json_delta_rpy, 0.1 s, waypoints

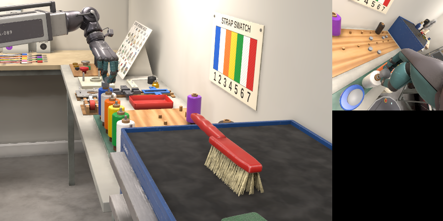R 593 100 194, 0 -1 -100, 42 -91 1, 21, tips 15 26 122, 24 62 123, 6 61 122, -8 29 65, -17 31 57. Base. Camera 332 -1589 589, 26 92 -28, 96 -26 4

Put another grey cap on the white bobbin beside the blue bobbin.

{"arm": {"position": {"x": 0.5, "y": -0.5, "z": -22.5}, "rotation": {"roll": 0.6, "pitch": 0.2, "yaw": 0.5}, "grip": 0.08, "thumb": {"thumb_x": 2.3, "thumb_y": 18.3, "thumb_z": -5.5}, "index": {"index_x": -1.4, "index_y": -9.1, "index_z": -2.0}, "middle": {"middle_x": -0.4, "middle_y": -7.9, "middle_z": -3.4}, "ring": {"ring_x": -0.2, "ring_y": 0.3, "ring_z": -1.1}, "little": {"little_x": 1.2, "little_y": -0.2, "little_z": 2.2}}, "base": {"forward": 0.6, "left": 0.4, "turn_left": 0.0}}
